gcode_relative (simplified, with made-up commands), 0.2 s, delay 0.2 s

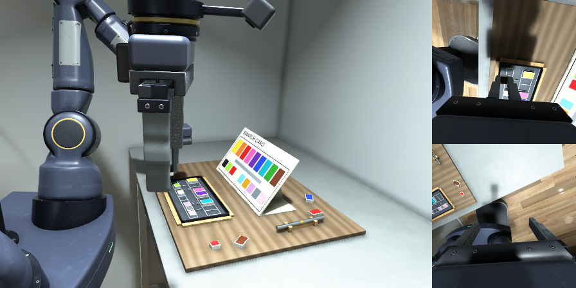R 340 -200 288, 0 0 -100, 0 -100 0, 110. L 276 281 68, 0 1 -100, 93 38 0, 15. Base. Camera 385 -518 406, 2 95 -31, 100 -1 4

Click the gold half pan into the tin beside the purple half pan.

T2 G91 G1 X17.1 Y-30.6 Z-3.5 A0.0 B0.0 C-0.4 S0.0
